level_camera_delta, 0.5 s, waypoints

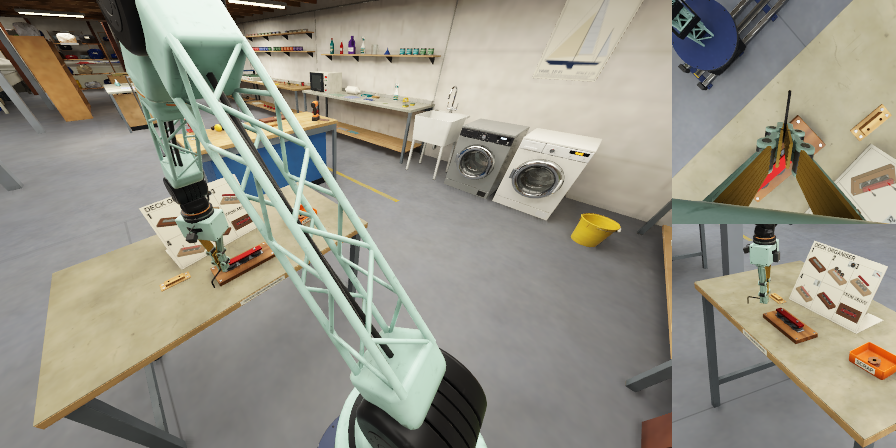R -437 653 585, 0 100 0, -99 0 16, 3. Base. Camera 769, 0 61 79, 100 0 0

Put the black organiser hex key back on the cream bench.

R470500458499413501497
